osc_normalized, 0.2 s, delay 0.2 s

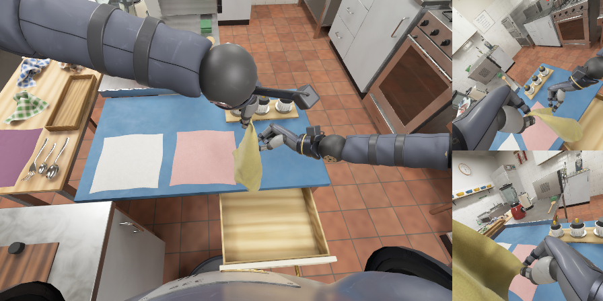R 475 -124 1053, -11 85 -51, 99 13 0, 0, tips 15 38 125, 17 52 126, 6 45 63, -10 42 56, -22 42 51. L 425 -78 1241, -1 0 -100, -94 35 0, 0, tips 15 -39 125, 17 -52 126, 6 -45 63, -10 -43 56, -22 -41 51. Base. Head -5 58. Camera 119 -6 1610, 53 -5 -85, -9 -100 0

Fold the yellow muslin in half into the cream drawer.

[-0.013, -0.086, 0.015, -0.145, -0.012, -0.021, 1.00, 0.000, 0.000, 0.000, 0.000, 0.000, 0.000, 0.000, 0.000, 0.000, 0.000, 0.000, 0.000, 0.000, 0.000, 0.000, -0.005, 0.032, -0.037, 0.001, 0.000, -0.050, 1.00, 0.000, 0.000, 0.000, 0.000, 0.000, 0.000, 0.000, 0.000, 0.000, 0.000, 0.000, 0.000, 0.000, 0.000, 0.000, 0.000, 0.000, 0.000, 0.000, 0.000]
